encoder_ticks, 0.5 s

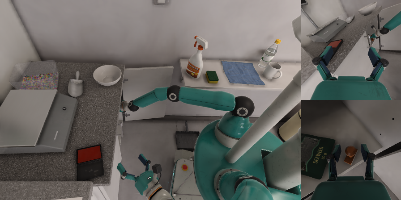R joints 10 89 42 47 -20 120, 811 -268 47, 80 -21 -56, -25 -97 0, 58. L joints 26 24 138 114 66 -26, 508 187 361, 80 -60 -7, -57 -70 -44, 96. Torso joints 313. Camera 396 442 1048, 12 -64 -76, -97 -24 5
2157,3065,2531,2584,1821,3417,58,2341,2324,3618,3350,2796,1756,96,313

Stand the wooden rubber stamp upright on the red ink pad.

2158,3067,2527,2578,1823,3424,18,2341,2324,3618,3350,2797,1756,96,313
